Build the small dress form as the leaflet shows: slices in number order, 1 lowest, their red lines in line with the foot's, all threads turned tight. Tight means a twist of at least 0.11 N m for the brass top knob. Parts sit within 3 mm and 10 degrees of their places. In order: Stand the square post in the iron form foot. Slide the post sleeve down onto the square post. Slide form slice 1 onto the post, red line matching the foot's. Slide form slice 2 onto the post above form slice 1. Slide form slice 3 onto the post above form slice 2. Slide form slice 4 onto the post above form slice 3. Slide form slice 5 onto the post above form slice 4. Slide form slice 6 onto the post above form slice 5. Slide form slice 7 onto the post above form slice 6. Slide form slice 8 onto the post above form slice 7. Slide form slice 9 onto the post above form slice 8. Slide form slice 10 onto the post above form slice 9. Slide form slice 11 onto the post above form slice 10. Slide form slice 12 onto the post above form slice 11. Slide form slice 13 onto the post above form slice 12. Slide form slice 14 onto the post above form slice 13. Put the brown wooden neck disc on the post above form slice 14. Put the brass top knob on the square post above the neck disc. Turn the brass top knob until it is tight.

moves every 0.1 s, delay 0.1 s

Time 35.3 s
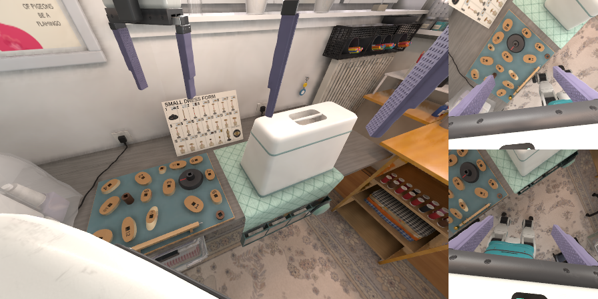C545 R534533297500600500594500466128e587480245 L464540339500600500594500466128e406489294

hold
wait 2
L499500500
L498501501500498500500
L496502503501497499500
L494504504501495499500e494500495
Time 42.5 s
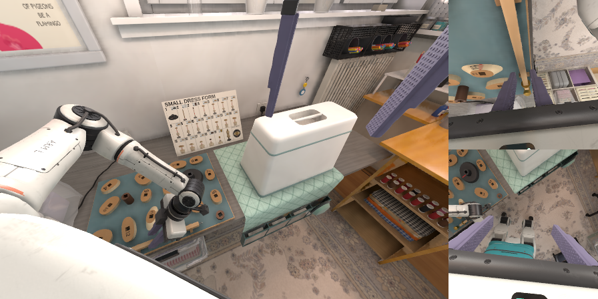C545 R534533297500600500594500466128e587480245 L436649285440576476537500407030e417555317

L495511498500500500470e497508497
hold
L500501500
hold
hold
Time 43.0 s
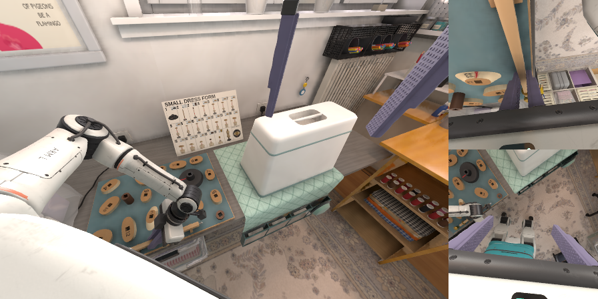C545 R534533297500600500594500466128e587480245 L434653285440576476537500407013e416557316

hold
L500499500
L500493500
L501484501500500499500
L504476510502500494500
L507471521505500489500
L512471536508500481500
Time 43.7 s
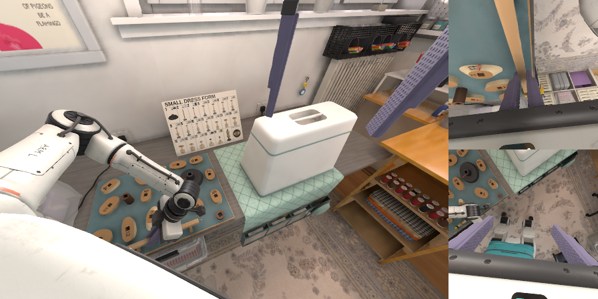C545 R534533297500600500594500466128e586480245 L435647286444579477537500407013e411552315

L518472549510500473500
L520472554511500470500
L520471555512501470500
L521471556512501470500
L521470555512500469500
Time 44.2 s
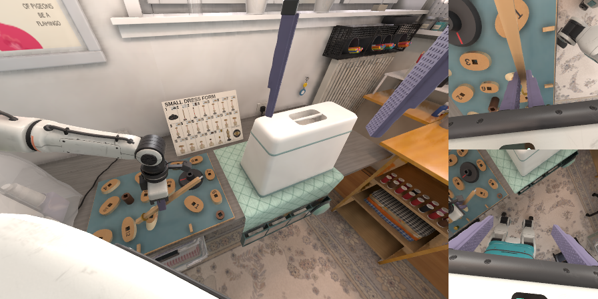C545 R534533297500600500594500466128e587480245 L444631312489599495537499407013e384539297

L521468555512500469500
L521466556513500469500
L520465555513500469500
L519469551512500470500
L515488536510500474500
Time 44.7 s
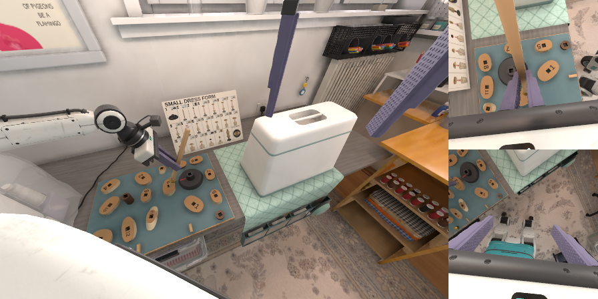C545 R534533297500600500594500466128e587480245 L457611346551584519536499407013e372539279

L509509519508500478500
L503514509506499486500
L500508503503499495500
L501503499500500499500
L501501498
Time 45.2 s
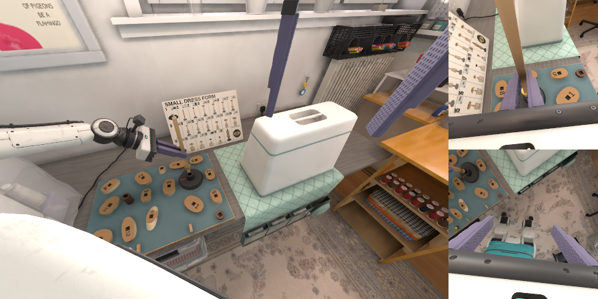C545 R534533297500600500594500466128e587480245 L460612355571564528536501407013e372540279

hold
hold
hold
hold
L501502500
L501503500
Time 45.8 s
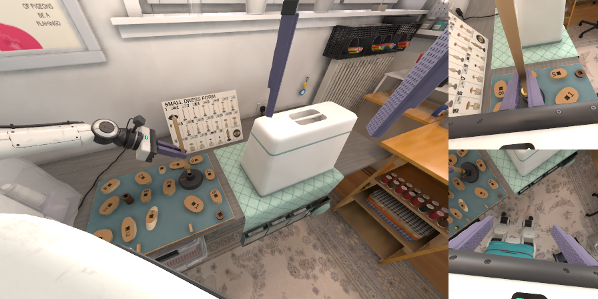C545 R534533297500600500594500466128e587480245 L460612354572564527536500407013e372540279

L500504500
L500505500500499500500
L501506499
L501506499
L500506500
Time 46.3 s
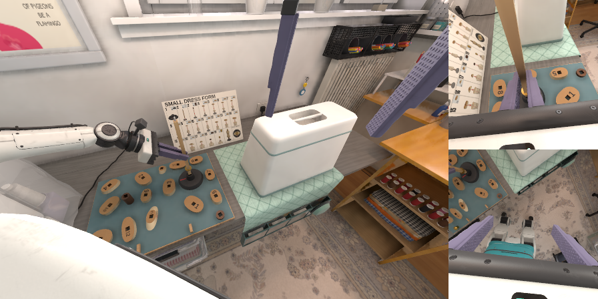C545 R534533297500600500594500466128e587480245 L460615354571564528537500407013e372541280

L500506500
L500504500
L500502500
hold
hold
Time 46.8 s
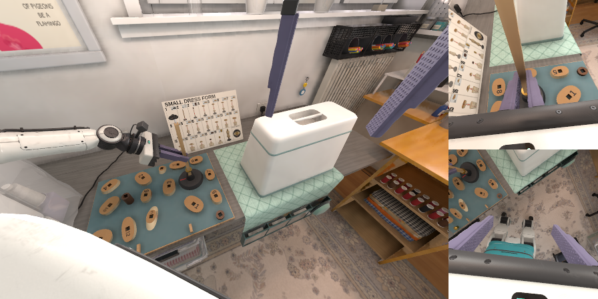C545 R534533297500600500594500466128e587480245 L460617354571564528537500407013e373541280

hold
L500503500
L500508500
L500514500
L500517500
L500514500e503501507
